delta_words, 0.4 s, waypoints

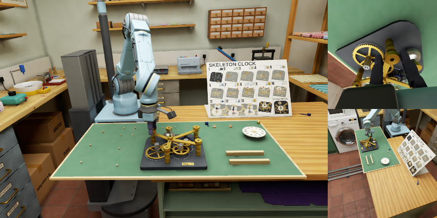R -67 391 737, 0 100 1, 26 -1 96, 32. Base. Camera 482, -2 38 93, 100 5 0

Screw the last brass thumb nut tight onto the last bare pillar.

R right 14 away 4 ccw 54 tipright 1 B500500500
